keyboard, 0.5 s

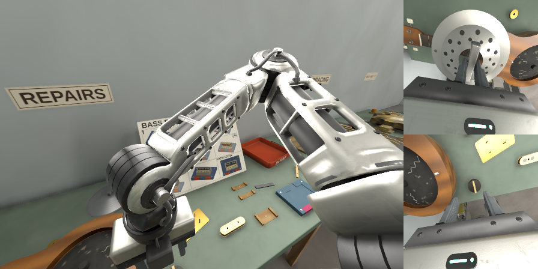R -72 322 125, -2 100 3, 92 0 40, 57. L -448 270 22, 0 100 0, 90 0 43, 17. Base. Camera 442, 0 45 89, 100 0 0

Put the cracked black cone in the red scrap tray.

R> a102 r5 s2 i15 e9 j5 x21 L> x17
